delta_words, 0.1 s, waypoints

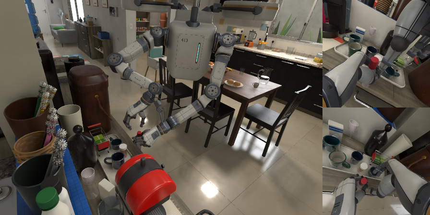R -97 540 723, 0 100 0, -95 0 -31, 43, tips 15 15 124, 24 73 125, 6 73 125, -10 42 64, -22 40 58. L -101 619 717, -82 51 26, 30 0 95, 0, tips 14 -39 123, 21 -47 123, 5 -49 122, -10 -43 55, -22 -42 51. Camera 694, 3 50 86, 100 -7 0

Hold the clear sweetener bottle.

R right 3 up 10 near 5 ccw 24 close 4t500504500i500500500m500500500r500499501l501500501 L left 3 up 2 tipnear 2t506483494i497515492m500505498r500501501l500500500
